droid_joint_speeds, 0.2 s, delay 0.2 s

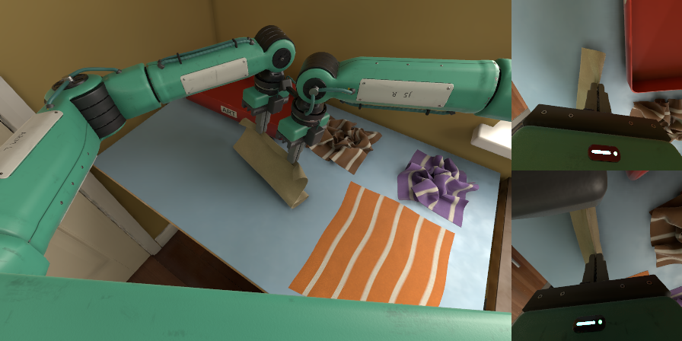R joints 91 30 -98 107 -86 79 -146, 517 -60 100, -8 9 -99, 66 -74 -12, 2. L joints 79 15 -80 82 80 -103 -72, 612 24 100, -9 10 -99, 66 -74 -13, 2. Torso joints 553. Base. Head 4 54. Camera 129 5 574, 58 4 -81, 7 -100 0

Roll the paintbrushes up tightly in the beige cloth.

[-0.08, 0.05, -0.03, -0.06, -0.05, -0.07, -0.12, 0.97, -0.04, -0.12, -0.04, -0.22, -0.03, 0.03, -0.09, 0.97, 0.000, 0.000, 0.000, 0.00, 0.00, 0.00]
